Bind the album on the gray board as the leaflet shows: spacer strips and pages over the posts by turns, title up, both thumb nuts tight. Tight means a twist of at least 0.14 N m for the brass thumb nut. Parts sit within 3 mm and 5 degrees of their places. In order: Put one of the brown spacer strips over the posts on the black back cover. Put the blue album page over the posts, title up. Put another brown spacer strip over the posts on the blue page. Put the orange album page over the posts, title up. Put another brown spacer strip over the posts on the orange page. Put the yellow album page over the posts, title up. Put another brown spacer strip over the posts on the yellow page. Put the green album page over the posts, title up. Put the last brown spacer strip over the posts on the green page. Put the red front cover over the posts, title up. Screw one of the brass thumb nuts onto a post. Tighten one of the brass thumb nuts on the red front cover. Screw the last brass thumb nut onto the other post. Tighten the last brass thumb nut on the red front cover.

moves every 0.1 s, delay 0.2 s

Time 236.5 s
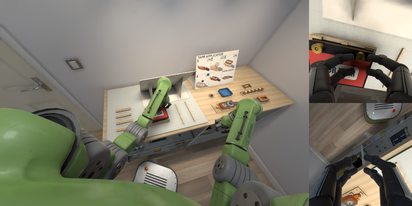C555 R609663313500600500406500534015t519485646i518516647m482515647r482484646e565605249 L514667355500600500590500543027t518522631i518478630m482479630r482521631e477628291 E516554

L501498500500481500500
L503497502499462500500
L504497504499450500500
L504498506500445500500e504492506
L503498507501442500500e504494506
L501499508500441500500
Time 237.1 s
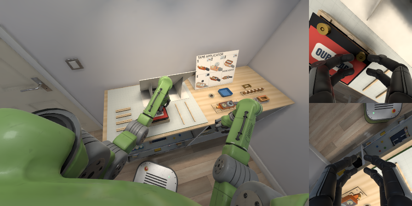C555 R609663313500600500406500534015t519485646i518516647m482515647r482484646e565605249 L515667357500600499544501590027t518522631i518478630m482479630r482521631e478625293 E516554

L499499508500441500500
L497499508500441500500
L495499507501441500500
L494499506501441500500
L492499504500441500500
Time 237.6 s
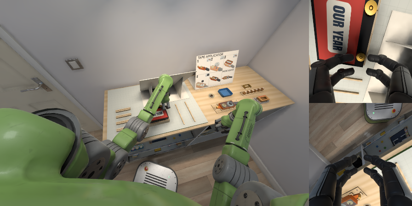C555 R609663313500600500406500534015t519485646i518516647m482515647r482484646e565605249 L515667362500600499442500581027t518522631i518478630m482479630r482521631e478620296 E516554

L491499503500441500500
L491500501500441500500e496496500
L490499500500441500500
L490499498500441500500
L491499495500441500500
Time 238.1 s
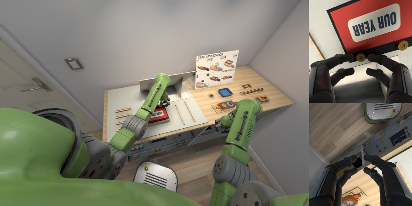C555 R609663313500600500406500534015t519485646i518516647m482515647r482484646e565605249 L511667363500600500401500487027t518522631i518478630m482479630r482521631e476616295 E516554

L492500493500441501500
L494499493500442500500
L495499492500441500500e496496494
L496499491500441500500
L499500490500441500500
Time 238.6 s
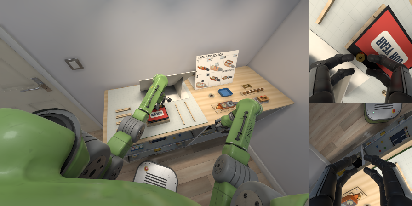C555 R609663313500600500406500534015t519485646i518516647m482515647r482484646e565605249 L507667360500600500465500406027t518522631i518478630m482479630r482521631e474613292 E516554

L501500490500441500500
L502499491500441500500
L504499491500441500500
L505500493500442500500
L506501494500442500500t500497500i500503500m500503500r500497500e503494500
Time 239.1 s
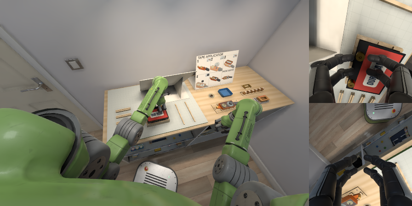C555 R609663313500600500406500534015t519485646i518516647m482515647r482484646e565605249 L508667356500600500566500425027t518522631i518478630m482479630r482521631e473608288 E516554

L508502496500441500500t500494500i500505500m500505500r500495500
L508502498500445500500t500495500
L505501499500465500500t500496500i500505500m500505500r500495500
L501500499500487500500i500502500m500505500r500495500
L499499499500498500500t500502500i500501500m500501500r500499500
